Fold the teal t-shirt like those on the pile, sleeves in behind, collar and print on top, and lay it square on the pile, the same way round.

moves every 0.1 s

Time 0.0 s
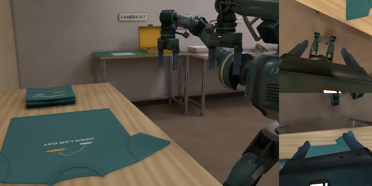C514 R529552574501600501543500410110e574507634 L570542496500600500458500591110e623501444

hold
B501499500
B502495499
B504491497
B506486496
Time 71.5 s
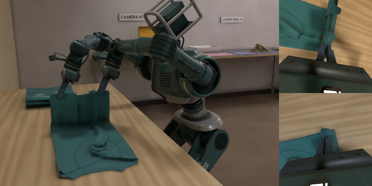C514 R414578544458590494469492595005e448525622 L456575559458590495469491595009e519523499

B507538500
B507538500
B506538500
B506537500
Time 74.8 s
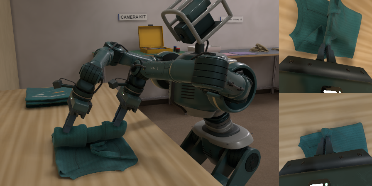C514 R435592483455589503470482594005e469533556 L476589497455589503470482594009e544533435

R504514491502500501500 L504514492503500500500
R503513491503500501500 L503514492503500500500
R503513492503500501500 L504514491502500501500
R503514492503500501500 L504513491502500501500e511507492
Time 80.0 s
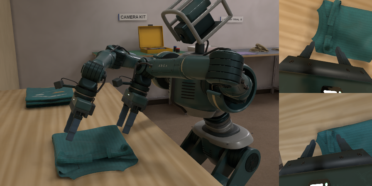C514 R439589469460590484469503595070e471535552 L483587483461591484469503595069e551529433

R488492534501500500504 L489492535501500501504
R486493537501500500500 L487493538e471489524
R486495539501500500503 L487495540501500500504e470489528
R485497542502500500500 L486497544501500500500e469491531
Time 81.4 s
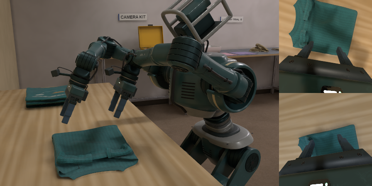C514 R430585497460591487469500595077e460529579 L474583511460591486469500595077e530523453

hold
hold
R501506492495500498500 L504506493495500498497
R502513484490500497497 L508512485490500497500
R502515482488500496500e495511502 L509515483489501496500
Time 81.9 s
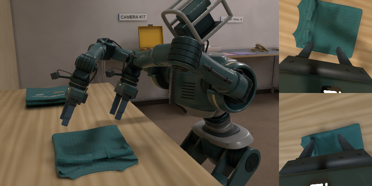C514 R430588494462590480469508595075e459531579 L475586508462590480469508595074e529523453

R503514482488500496497e496510502 L509514484488500496500
R503514483488500496500 L508514485488500496500
R503514484488500496500 L507514485488500496496
R503512484488500496500 L507513485488500496500
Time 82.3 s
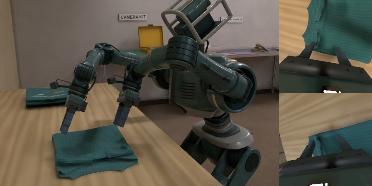C514 R431595486467587464470527592072e457536580 L479592501467587464470527592071e527523456

R504513486488500496500 L506513486489500496500
R503514488492500498500 L505514488492500497500
R503515489496500499497 L504515490
R504516490497500499497 L504516490498500499500e498504499
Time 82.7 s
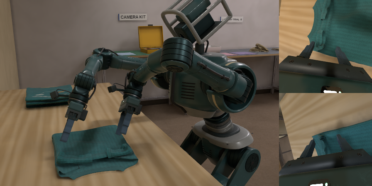C514 R433601480471584454472539588070e456542580 L481598496471584454472539588070e525524458

R503515491 L503515490498500499500
R503512490498500499500 L503511491498500499500
R503508489498500499500 L504508489498500500500
R504503487 L505504487
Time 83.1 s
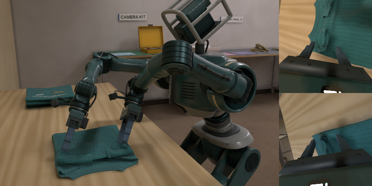C514 R434606476472582451472542586069e456546576 L482604491471582451472542586070e525526456

R505500485 L505500485
R506499483 L506499483
R506498482 L506499483
R506497483 L506497483
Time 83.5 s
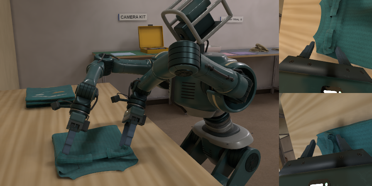C514 R436606468472582451472542586069e458547569 L485604484471582451472542586070e530525450

R506496484 L506495483
R506496484 L506495484
R506496484 L505496484
R505499484 L505499484
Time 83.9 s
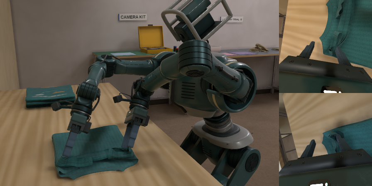C514 R439604461472582451472542586069e462547562 L487602476471582451472542586070e536525445

R505502484 L506502484500500499500e512499491
R506504484 L506504484e512499491
R506504484 L505505484
R505505484 L505505485
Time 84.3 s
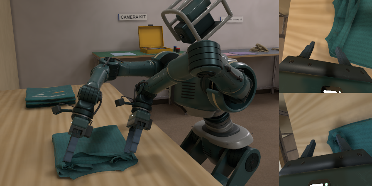C514 R441606454472582451472542586069e466549555 L489603469472582451472542586070e542525440

R504505485 L505505485
R504504487 L504504487
R504502491 L504502491
R502496496503500501500 L502496497503500501500
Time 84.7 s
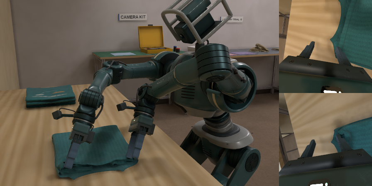C514 R443607448472582451472542586069e470552549 L491605464472582451472542586070e546527436

R499488501506500502500 L499488501506500502500
R499480503507500503500 L498480504507500503500
R498476505507500503500 L498476505507500503500
R499477506507500502500 L498477506507500502500
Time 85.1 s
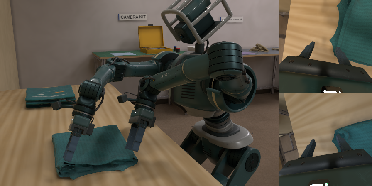C514 R443599450469586459471532590069e473548546 L491597465468586459471532590070e554525433

R498481507507500502500 L498480506507499502497e514494497
R497486508506500502500 L497486508506499502500e508494500
R497490510505500502497 L496491510505500502500
R496494513505500502500 L495494513505500502500
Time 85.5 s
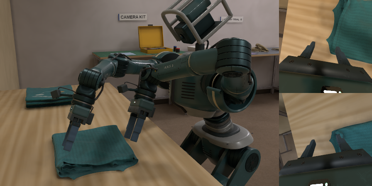C514 R442593453466588467470523593066e475543545 L490590469466588467470523593067e557523433

R494495517505500502500 L494494516505500501496
R493494521505500501500 L493495520505500501500
R492494524504500501495 L491495524505500502500
R492495527504500502500 L490495527504500502500
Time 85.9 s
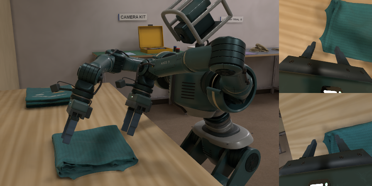C514 R439590462464589473469516594061e471539551 L487588477464590474469515594063e553522435

R491496530505500502500 L490496529504500501496e481493514
R490497533505500501500 L488497532505500501500e480492516
R489497535505500501496 L487497535505500502500
R488497538505500501500 L487497538504500502500
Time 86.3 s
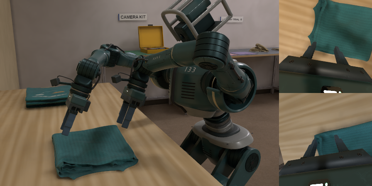C514 R435589476462590480469508595057e465535562 L482586491462590480469508595059e544519442

R487498540505500501500e489488531 L486498539504500502496
R486499542505500502500 L485499542505500502500
R487499541505500502500 L485499540505500502500e476498525
R493500526 L491499525
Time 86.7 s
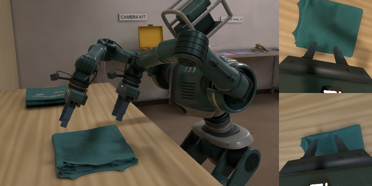C514 R429588495459590486469501595057e460530577 L476586509460591486469501595055e533518453

R498500508501500500497 L497500508
L500500500
hold
hold
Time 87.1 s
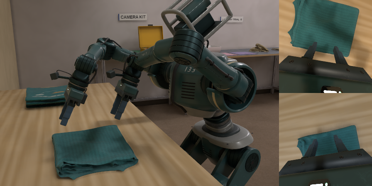C514 R428588497459590487469500595054e460530578 L475586512460591487469500595055e531518455

hold
hold
hold
R496503514 L494504514
R492507528 L489507528
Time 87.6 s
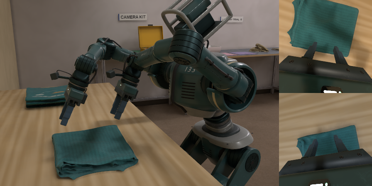C514 R428588499459590487469499595054e459530580 L474586514460591487469500595055e530518457

R489508533 L487508533
R491508530 L488508530e482502528
R493509527 L489509527
R493509525 L490509526500501501497
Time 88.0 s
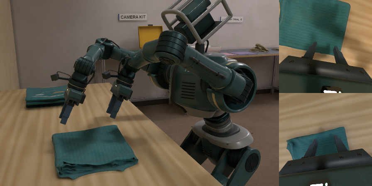C514 R424592512459590487469500595054e456532594 L469590527460591487469500595055e521520469

R493509522 L491509523
R494510520 L493509520
R495510517 L494510516
R495510514 L495510514
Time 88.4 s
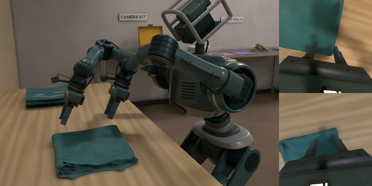C514 R422596521460591487469500595054e455534602 L466594536460591487469500595052e516523477

R496510511 L496510511
R497511509 L497511510
R497511508 L497511508
R498511507500500500497 L498511507e496504509
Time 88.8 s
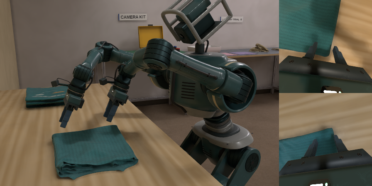C514 R420601526460591487469500595054e455536606 L464599541460591487469500595052e513526482

R498511505 L498511505e497503508
R499511504 L499511504
R499507502 L500507502
L500502500
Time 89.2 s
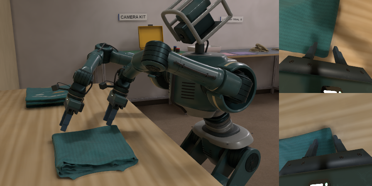C514 R420606528460591487469500595051e454538607 L464603543460591487469500595052e512528485

hold
hold
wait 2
R500504502 L500504501
R499508505 L500508502
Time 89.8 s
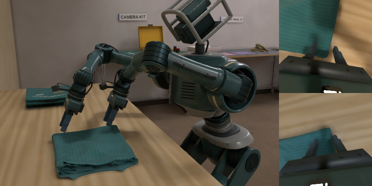C514 R420607528460591487469500595051e454538607 L464604543460591487469500595052e512528485

R499510505 L500510502
R499510504 L500510501
R499511502e500500500 L500510500
R500511500e499502497 L500511500
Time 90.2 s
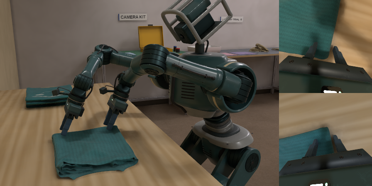C514 R419611530460591487468500595051e454540608 L464609543460591487469500595052e511530486

R500510499e499503498 L500511500
R500511500e499505499 L500510501
R500507500 L500507500
hold
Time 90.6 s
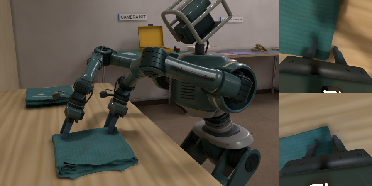C514 R419615529460591487469500595051e454541607 L464612543460591487469500595052e510532486

hold
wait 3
R500500500500501500495 L500500500500500500494
hold
R500500500500500500500
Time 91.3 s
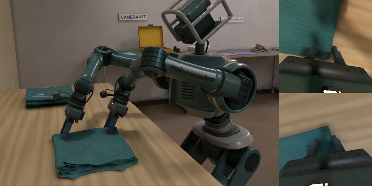C514 R419615529460591487469500595046e454541607 L464612543460591487469500595047e510532486

hold
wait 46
R500501500500500500494 L500501500500500500494
hold
hold
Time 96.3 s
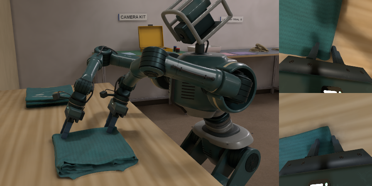C514 R419615529460591487469500595040e454541607 L464612543460590487469500595041e510532486

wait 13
R499500500500500500494 L499501501501500500494
hold
L500500500
L500500500500500500497
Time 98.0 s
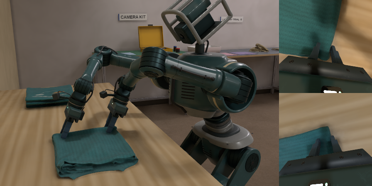C514 R419615529460591487469500595035e454541607 L464612543460591487469500595035e510533486

L500501500500500500490
L500501500
R500501500500500500494 L500501500500500500504
hold
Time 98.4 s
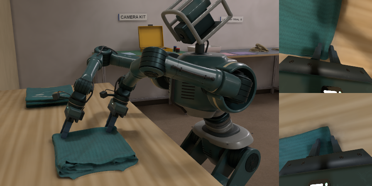C514 R419615529460590487469500595031e454542607 L464612543460591487469500595026e510533486

hold
hold
hold
L500500500
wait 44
R500500500500500500494 L500501500500500500494
hold
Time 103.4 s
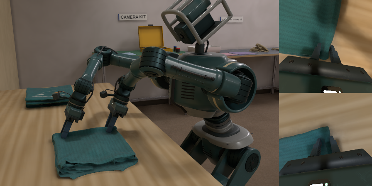C514 R419614529460590487469500595024e454541607 L464612543459590487469500595029e510533486

hold
hold
hold
hold
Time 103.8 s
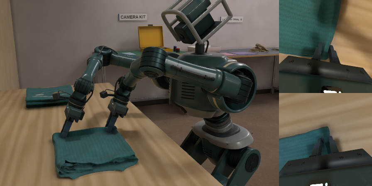C514 R419614529460590487469500595024e454541607 L464612543459590487469500595024e510533486

R500501501501500500494 L500500500500500500494
hold
hold
L499501500
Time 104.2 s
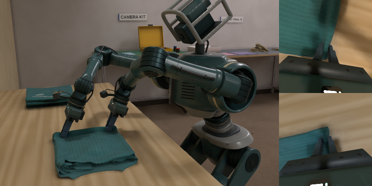C514 R419614530459591487469499595019e454541607 L464612543459590487469500595018e510532486

R499502500500500500493 L499501500500500500494
hold
hold
hold
R499502500500500499495 L500501500500500499495
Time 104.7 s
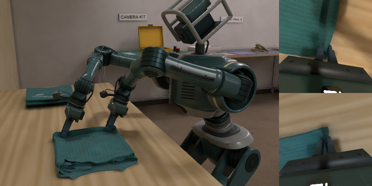C514 R419614529460591487469500595011e454541607 L464612543459590487469500595011e510532486

hold
R499502501500500500500
hold
R499502500500500500494 L500501500500500500495
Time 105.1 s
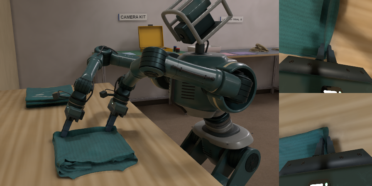C514 R419614529460591487469500595010e454541607 L464612543460591487469500595008e510533486

R499503500500500500494 L500501500500500500495
R499503501501500500495
R499502501501500500495
hold
hold
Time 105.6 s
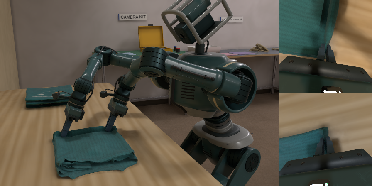C514 R419614529460591487469500595009e454541607 L463612543459590487469500595008e510533486

R500497500 L500495499
R500490499 L500489498
R500486498 L501486498
R500485498 L501485498e504490497
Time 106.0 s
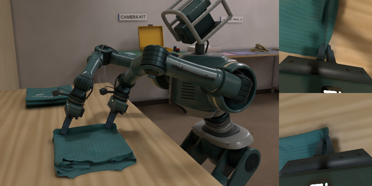C514 R420610529460591487469500595008e454540607 L464608543460591487470500595007e511531485

R500484497 L500484498e505489497
R501483497 L500484498e504491496
R501483498 L501483498e504492495
R501483497 L501482498e505491495
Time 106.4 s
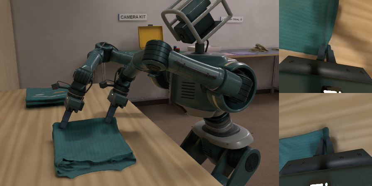C514 R420603528460591487469500595008e455536607 L464601542460591487470500595007e513526483

R501483497 L501483497e505492496
R501481497 L501482497e505492495
R501480497500500501500 L500481497501499501500e506491495
R501480497501500502500 L501480497
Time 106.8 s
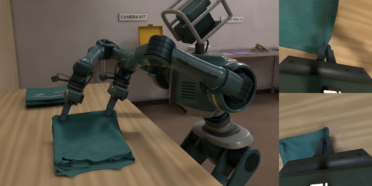C514 R420595527459591487469499595008e456533607 L464593541459590487469499595007e515523481

R501480497 L501479496501500501500
R501478496501500501500 L501478496501500502500
R502477495501500502500 L502478496501500502500
R502477495501500502500 L502477496501500501500
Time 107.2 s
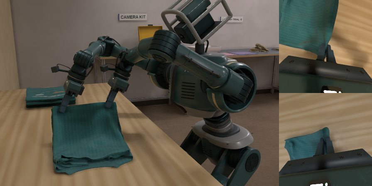C514 R421585525457590489469497595008e457529605 L465583539457590489469497595007e518519478

R502477496501500502500 L501476495501500501500
R502477496 L501476496501500502500
R501476496501500502500e506487494 L501477496501500502500e509489495
R501477497 L501477497501500501500e509489496
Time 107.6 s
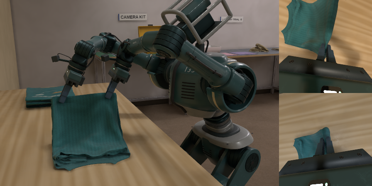C514 R421575523455589490469495595008e459524602 L466573537455589490470495595007e522515475

R501477498501500502500 L501477498501499501500
R500478499501500502500 L500478499501499502500
R500478500502500502500 L499478500501500502500
R500479500 L499478500501500502500
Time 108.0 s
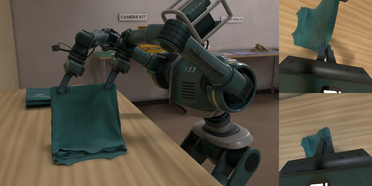C514 R422565522453588492469492595008e461520601 L466563536453588491469493595007e525511474

R499479500501500501500 L499479500
R499479501501500502500 L499479501501500501500
R499480502 L499479502501500502500
R498479502500499502500 L498480502501500502500
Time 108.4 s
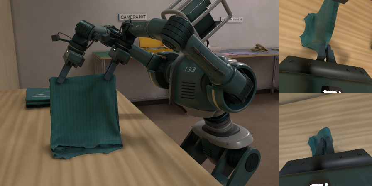C514 R421556523451587493470491595008e463517600 L466553536451587493469491595007e527509474

R498480502501499502500 L498480502501500502500e506492504
R498480502501500502500 L498480503501499502500
R499480503501500502500 L498480503501499502500
R498480504501500502500 L497480504501500502500
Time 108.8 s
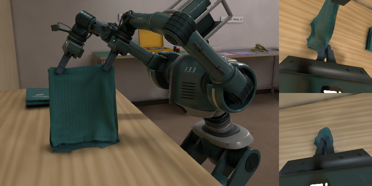C514 R420547524449586494469489594008e465514599 L465545538449586493469489594007e529506476

R497481504501500502500 L497480504
R497481504501500502500 L497480504501500502500
R497481504501500502500 L497480505
R497482505 L497482505501500502500
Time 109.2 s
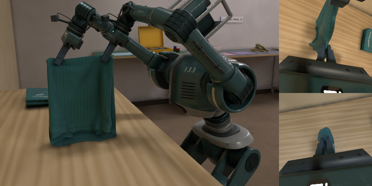C514 R419538526447584495469486594008e467511599 L463536539447585495469487594007e530504479

R498489503 L498490503
R500496501500500501500 L499496501
R500500500 L500499500
hold
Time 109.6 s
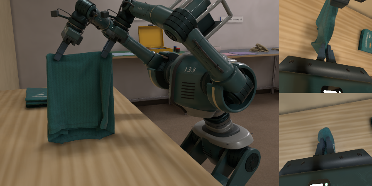C514 R419535526446584495470486594008e468510599 L463533540446584495470486594007e530503480

hold
hold
hold
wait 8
R500499500
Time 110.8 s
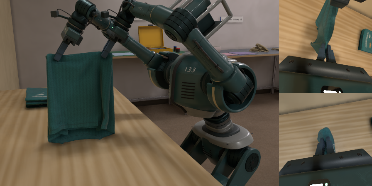C514 R419536526446584495470486594008e468510599 L463533540446584495470486594007e530503480

R500496500e502493500 L500496500e502494501
R500489500e502487500 L500489500e502487501
R501481500e501482500 L501482500e501482501
R500476500e501479499 L501477500e500480502
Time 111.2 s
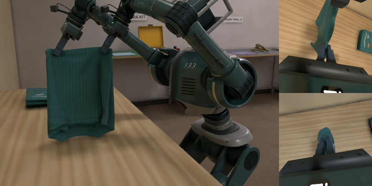C514 R419529526446584495470486594008e468505599 L463527540446584495470486594007e531499480

R500475500e501478498 L500475500e500479502
R500478500e500479499 L500478500e500479501
R500480500e500480500 L500479501e500479501
R500481500e500480500 L500480500e500480500
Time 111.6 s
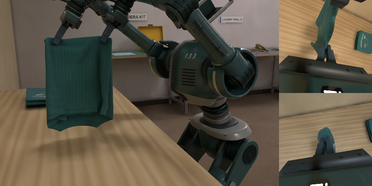C514 R419520526446584495470486594008e469496598 L463517540446584495470486594007e531489481

R500481500e500480500 L500481500e500481500
R500481500e500481500 L500482500e499481500
R500481500e500481500 L500481500e499481500
R500483500e499481501 L500483500e500481500
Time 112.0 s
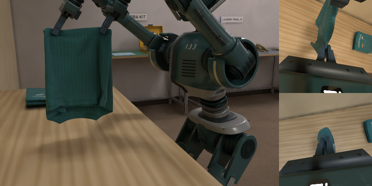C514 R419511526446584495470486594008e469487599 L463509540446584495470486594007e531481481

R500489500e498484502 L500488500e499483499
R500496500
hold
hold
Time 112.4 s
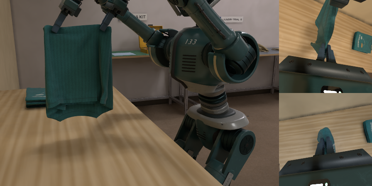C514 R418510526446584495470486594008e468483599 L463507540446584495470486594007e530477480

hold
L501499500
hold
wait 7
B500498500
